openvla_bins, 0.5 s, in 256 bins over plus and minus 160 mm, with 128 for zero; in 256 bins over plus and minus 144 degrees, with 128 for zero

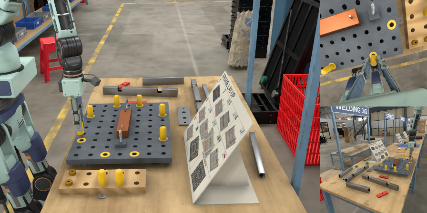R -290 60 1290, 2 91 42, 0 42 -91, 23. Base. Camera 1523, -2 -91 -42

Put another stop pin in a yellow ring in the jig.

128 131 130 128 128 128 22 128 128 128
